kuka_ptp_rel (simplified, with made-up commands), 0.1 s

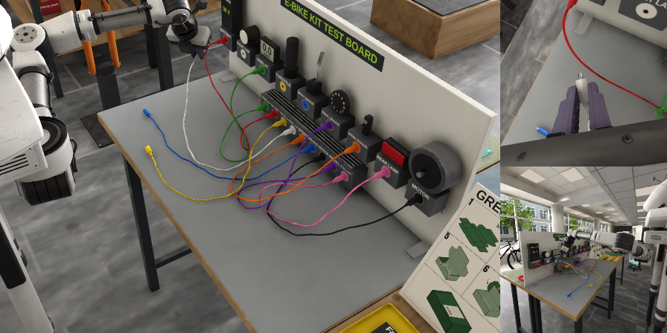R joints -79 108 84 94 -83 -77 -57, 777 332 199, 39 31 -87, 63 -77 0, 12. Torso joints 603. Base. Camera 141 -952 1036, 40 63 -67, 84 -54 0

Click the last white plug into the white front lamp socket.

PTP_REL {A1 0.49, A2 -0.33, A3 -0.31, A4 -1.55, A5 -1.49, A6 1.12, A7 5.26}
GRIP(0.0)
